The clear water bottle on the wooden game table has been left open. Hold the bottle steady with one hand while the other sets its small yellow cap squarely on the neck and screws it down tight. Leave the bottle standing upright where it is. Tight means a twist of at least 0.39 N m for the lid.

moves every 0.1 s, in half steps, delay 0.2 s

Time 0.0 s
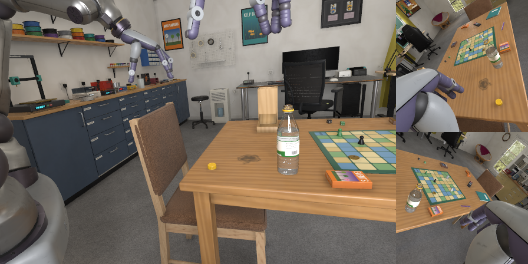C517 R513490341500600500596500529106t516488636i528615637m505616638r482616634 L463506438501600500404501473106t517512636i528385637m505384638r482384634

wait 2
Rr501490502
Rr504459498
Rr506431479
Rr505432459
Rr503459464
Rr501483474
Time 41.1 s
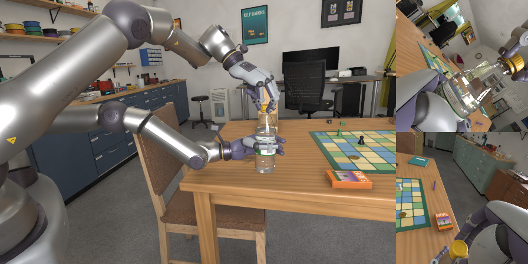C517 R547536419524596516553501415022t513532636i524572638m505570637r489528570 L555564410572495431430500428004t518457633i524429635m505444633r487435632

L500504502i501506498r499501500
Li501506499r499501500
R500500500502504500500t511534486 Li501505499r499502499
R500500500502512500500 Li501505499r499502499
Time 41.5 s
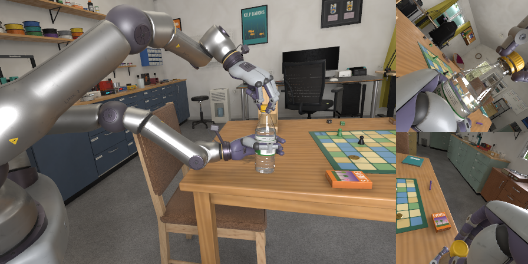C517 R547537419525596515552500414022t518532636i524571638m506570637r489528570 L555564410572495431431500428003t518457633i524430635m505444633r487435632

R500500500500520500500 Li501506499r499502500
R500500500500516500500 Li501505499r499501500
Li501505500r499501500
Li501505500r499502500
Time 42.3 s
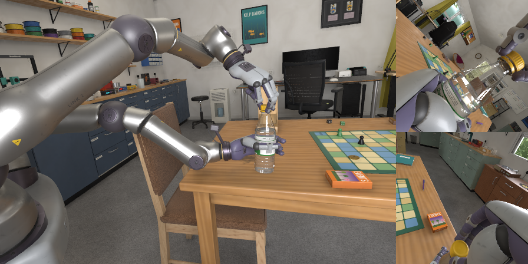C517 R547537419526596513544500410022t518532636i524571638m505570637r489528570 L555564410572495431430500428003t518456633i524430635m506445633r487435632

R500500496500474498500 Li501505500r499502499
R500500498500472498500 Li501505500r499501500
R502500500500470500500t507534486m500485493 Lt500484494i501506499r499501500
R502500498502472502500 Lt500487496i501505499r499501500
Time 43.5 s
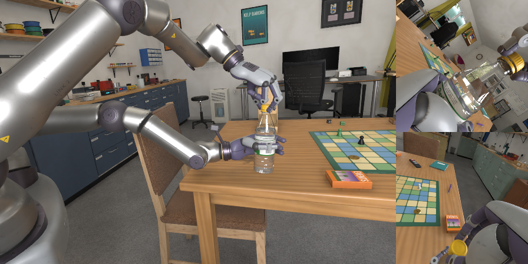C517 R547537419520596521572500430021t524531637i524571638m506567636r489528570 L555565411573495432431499427015t518463634i525424636m505440633r487432631

Rt498534487m500488495 Lt498529501i503470500m500475503r498479502
R500500500 Lt500520500i503472497m500481501r498483501
Lt500509500i501490499m500486500r499488500
Li500504501
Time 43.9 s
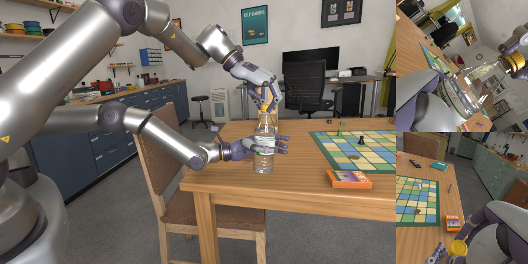C517 R547537419520596521572500430022t522531637i524571638m505568637r489528570 L555565410573494432431499427075t516492636i528391637m506411637r485409634

Rt498534486 Li499511502m500496501
Lt500503500i499505501m500496500r500496500
L493500507t500508500i500496500m500491500r499491500
L484500516t500512500i501490499m500488500r499489500
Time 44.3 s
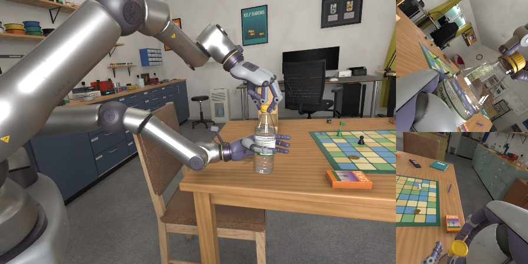C517 R547537419520596521572500430022t520531637i524571638m505569637r489528570 L555565410573494432432499427079t516495636i527396638m506403638r484402633

L468498532i501493500r499491500
L450496546i500499500
L441492553i500503500m500498500
L441490553i500503500
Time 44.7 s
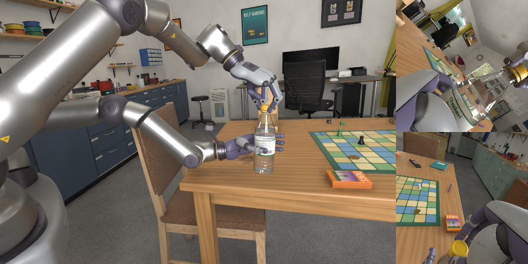C517 R547537419520596521572500430022t519532637i524571638m506569637r489528570 L548565417573494432432499427101t516506636i528388638m505391638r483391634

Rt499533487 L443486554
L445482554
L450478548
L457478541
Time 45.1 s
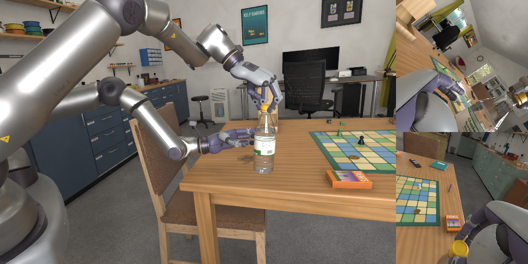C517 R547537419520596521572500430022t518532637i524571638m505570638r489528570 L535562429573494432432499427100t516507636i528390638m506390638r483390634

L468482528
L480486518
L491492509
Rm500484493
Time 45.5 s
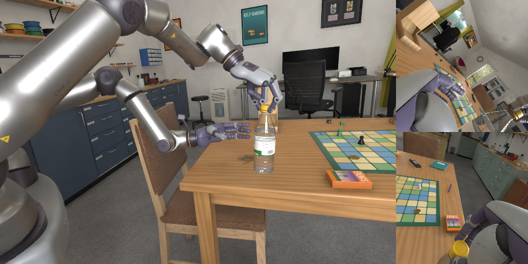C517 R547537419520596521572500430022t516532637i524571638m506570638r489528570 L528558436573494432432499427100t516507636i528390638m506390638r483390634

hold
hold
R502496500
R506490499500498500500
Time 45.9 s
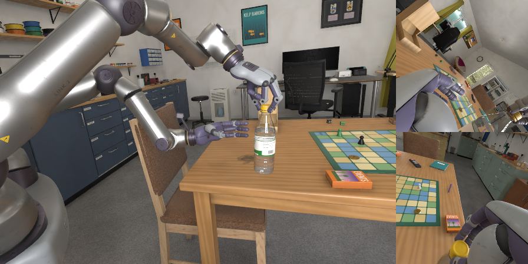C517 R547537419520596521572500430022t516532637i524571638m505570638r489528570 L527557436573494432432499427100t516507636i528390638m505390638r483390634

R519484494
R529478489500496498500
R534482488500496498500
R536488488500496500500t505533487m500483492
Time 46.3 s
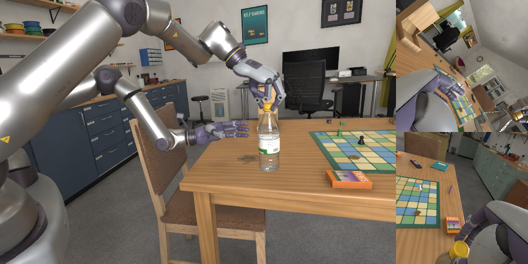C517 R550534418520596521573500432022t514532636i524571638m506571638r489528570 L527558436573494432432499427100t516507636i528390638m506390638r483390634

R538498488500496500500
R536504488
R529508489500496498500
R521512492
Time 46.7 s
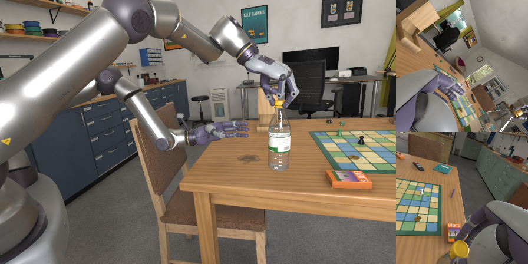C517 R558534416519596521575500433022t515532637i524571638m505571638r489528570 L527558436573494432432499427100t516507636i528390638m505390638r483390634

R513512495502498500500
R504508498502498500500
hold
hold
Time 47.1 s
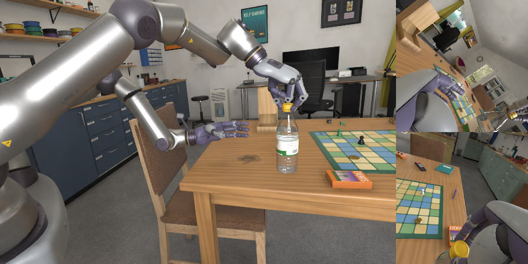C517 R562536415519596523576500435022t515532637i524571638m505571638r489528570 L527557436573494432432499427100t516507636i528390638m505390638r483390634

hold
R501502508496500502500
R502502516492500501500
R502502520490500501500
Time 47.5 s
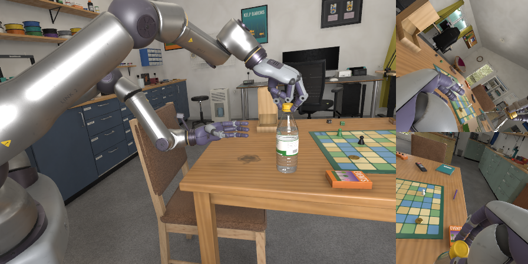C517 R562536415518596521576500435022t515532637i524571638m506570638r489528570 L527557436573494432431499427100t516507636i528390638m506390638r483390634

R502506516490500501500t504525492i499485495m500488495
R501504510t501509498i500495499m500496499
Rt499500500i500501500m500501500
Rt499499500i500501500m500502500
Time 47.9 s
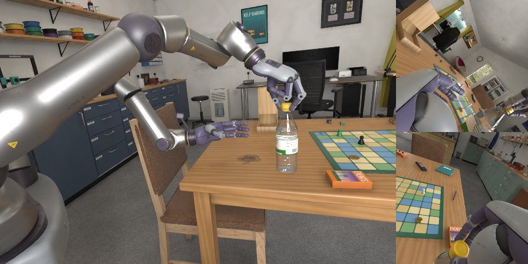C517 R562537419518597516576496436023t516531637i524571638m506570638r489528570 L527558436573494432432499427100t516507636i528390638m505390638r483390634

Rt499499500i500502500m500502500
R500504500t499498500i500502500m500502500
Rt500494500i500505500m500505500r500500503
Rt500490499i501510499m500510499r500501510
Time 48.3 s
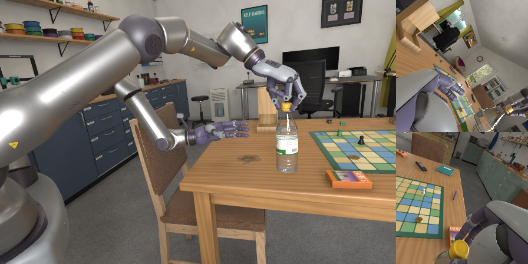C517 R562537419518597515576496436028t516529637i525574639m506573638r489528570 L527558436573494432432499427100t516507636i528390638m505390638r483390634

Rt501492500i501510499r500501512
Ri500505500m500505500r500502511
Ri500501500r500502508
Ri500498500r500502506
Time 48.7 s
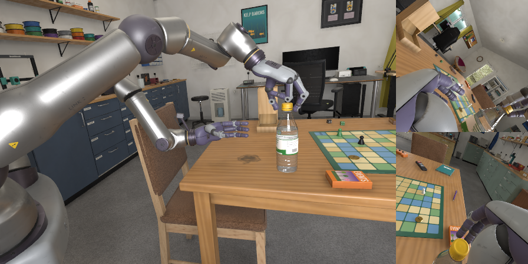C517 R562537419518597515576496436047t516520637i526585638m506583638r489529582 L527558436573494432432499427100t516507636i528390638m505390638r483390634

R500498500t500498500i500501500m500502500
R495486493t500493500i501506500m500507500
R490472483
R491456455
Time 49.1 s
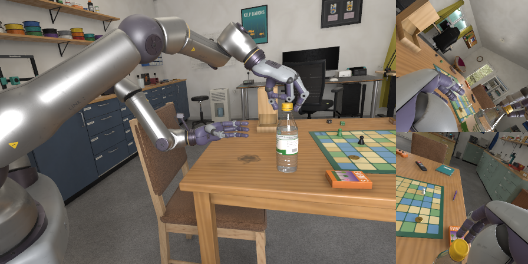C517 R561536418518597515576496436051t516518637i526586638m506586638r489531588 L527558436573494432432499427100t516507636i528390638m505390638r483390634

R495450425
R504458404
R512476401
R518486405
